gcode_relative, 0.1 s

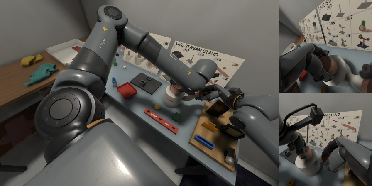R 559 35 962, -15 67 -73, 98 22 0, 26, tips 17 24 123, 25 65 125, 6 66 125, -14 61 121. L 551 154 945, 1 0 -100, -54 -84 -1, 57, tips 17 -9 124, 27 -83 125, 6 -83 125, -14 -43 57. Base. Head 42 50. Camera 108 52 1356, 48 43 -76, 67 -74 0

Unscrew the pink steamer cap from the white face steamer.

T1 G91 G1 X0.0 Y0.0 Z0.0 A0.0 B0.0 C0.0 S11.0
T2 G91 G1 X0.0 Y0.0 Z0.0 A0.0 B0.0 C0.0 S71.7
T2 M100 (thumb) 0.0 4.4 0.0
T2 M100 (index) 0.6 -3.2 0.1
T2 M100 (middle) 0.0 -3.2 0.0
T2 M100 (ring) 0.0 1.0 3.0
